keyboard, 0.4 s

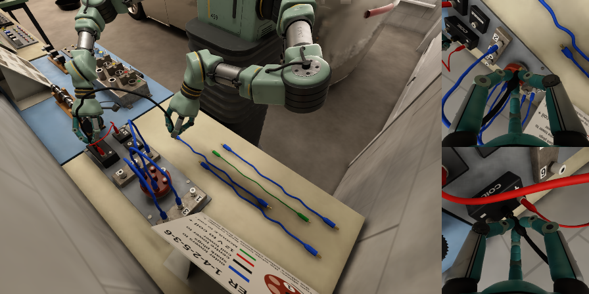R -460 598 475, -3 82 -58, -12 -58 -81, 11, tips 0 -10 144, 13 9 146, -12 8 146. L -146 531 461, -41 89 -22, 78 46 42, 11, tips 0 14 146, 11 -7 146, -12 -8 147. Base. Camera 1535, 1 80 60, 100 -2 0

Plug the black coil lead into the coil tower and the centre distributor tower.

R> a1 f8 w1 z2 index -1 0 -1 middle 2 -1 -2 L> x11
